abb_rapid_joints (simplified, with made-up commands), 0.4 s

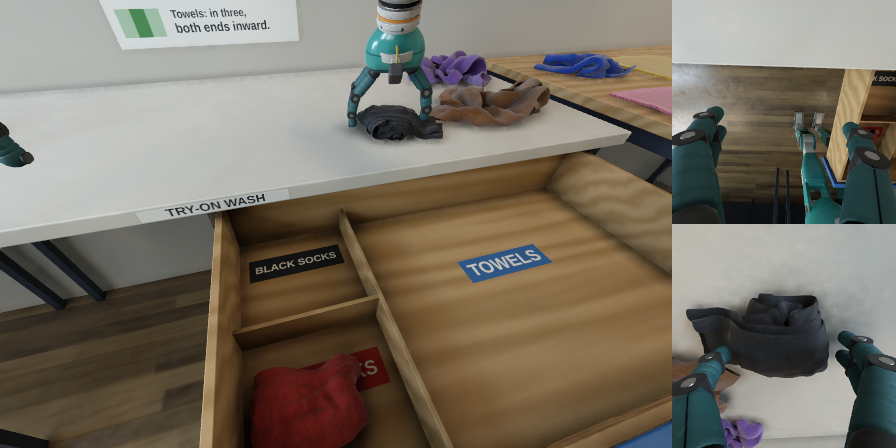R joints 77 33 -61 45 62 -76 -44, 661 -243 848, 22 -13 -97, 32 95 -5, 117, tips 0 -68 146, 12 67 147, -12 67 147. L joints 82 71 -74 105 -88 83 -38, 449 263 941, 0 1 -100, 0 -100 -1, 126, tips 0 75 145, 12 -74 147, -12 -74 147. Torso joints 484. Base. Head -14 43. Camera 188 -21 1046, 71 -18 -68, -25 -97 0
T_ROB_R: MoveAbsJ [76.7,32.8,-60.8,45.1,62.5,-75.8,-44.1], v10, fine, tool0;
T_ROB_R: g_MoveTo 117.5;
T_ROB_R: Set_thumb [0.0,-67.9,145.8];
T_ROB_R: Set_index [11.5,66.5,146.5];
T_ROB_R: Set_middle [-11.5,66.7,146.6];
T_ROB_L: MoveAbsJ [81.6,70.7,-73.9,105.3,-87.8,82.6,-38.0], v10, fine, tool0;
T_ROB_L: g_MoveTo 126.1;
T_ROB_L: Set_thumb [0.0,75.5,145.3];
T_ROB_L: Set_index [11.5,-73.6,146.8];
T_ROB_L: Set_middle [-11.5,-73.9,146.8];
Set_torso [484.5];
Set_base [0.0,0.0,0.0];
Set_head [-14.4,43.1];

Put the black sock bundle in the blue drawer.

T_ROB_R: MoveAbsJ [76.7,32.8,-60.8,45.1,62.3,-75.6,-44.0], v10, fine, tool0;
T_ROB_R: g_MoveTo 97.1;
T_ROB_R: Set_thumb [0.0,-55.9,145.8];
T_ROB_R: Set_index [11.5,54.5,146.5];
T_ROB_R: Set_middle [-11.5,54.7,146.6];
T_ROB_L: Set_thumb [0.0,76.1,144.8];
T_ROB_L: Set_index [11.5,-74.0,146.7];
T_ROB_L: Set_middle [-11.5,-73.8,146.2];
